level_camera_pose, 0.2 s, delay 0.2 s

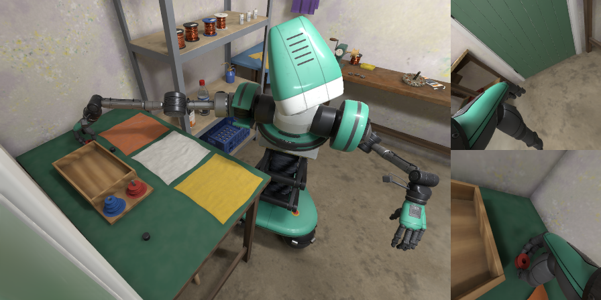R -655 693 811, 0 100 1, -100 0 -3, 25, tips 14 26 124, 24 67 126, 6 65 125, -10 41 58, -21 40 53. L 622 804 411, 0 100 0, 39 0 92, 96, tips 15 12 123, 21 -106 124, 4 -106 125, -13 -107 122, -28 -104 102. Base. Camera 1488, -1 68 73, 100 1 0
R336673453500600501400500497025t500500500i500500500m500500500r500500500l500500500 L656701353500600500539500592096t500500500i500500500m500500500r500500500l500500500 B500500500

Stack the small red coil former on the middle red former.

R337668453500600500400500496011t502523493i498487497m500491497r499500499l500501498
